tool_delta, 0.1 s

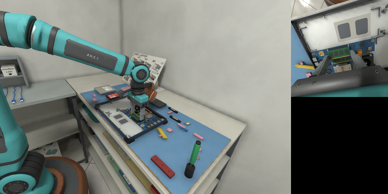R -23 377 573, 0 100 0, -64 0 77, 67. Camera 431, 2 43 90, 100 -5 0

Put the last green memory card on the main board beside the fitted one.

R500501502500500500495
